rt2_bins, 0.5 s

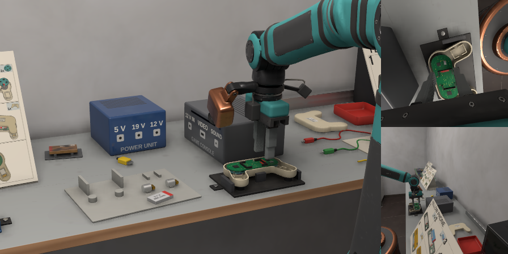R 513 -68 66, 2 0 -100, -100 -2 -2, 37. Camera -591 572 542, 87 -37 -32, -39 -92 1

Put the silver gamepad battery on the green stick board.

0 128 131 131 128 128 129 170
